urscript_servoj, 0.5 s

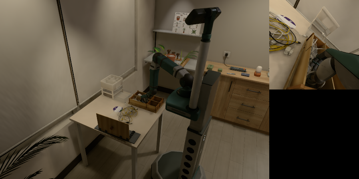R joints 18 69 111 -39 -5, 527 -137 29, 2 -6 -100, 97 -24 3, 21, tips 15 28 124, 24 64 126, 6 65 125. Torso joints 757. Base. Camera -329 1239 1151, 50 -70 -51, -82 -58 0
servoj([0.3106, 1.1999, 1.9408, -0.6770, -0.0887])
rq_move(199)
set_thumb([0.015, 0.028, 0.124])
set_index([0.024, 0.064, 0.126])
set_middle([0.006, 0.065, 0.125])
set_torso([0.757])
set_base([0.000, 0.000, 0.0000])

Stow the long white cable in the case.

servoj([0.3037, 1.1693, 1.9622, -0.6686, -0.0837])
rq_move(162)
set_thumb([0.015, 0.022, 0.124])
set_index([0.023, 0.073, 0.125])
set_middle([0.006, 0.071, 0.126])
set_base([0.000, 0.000, -0.0003])
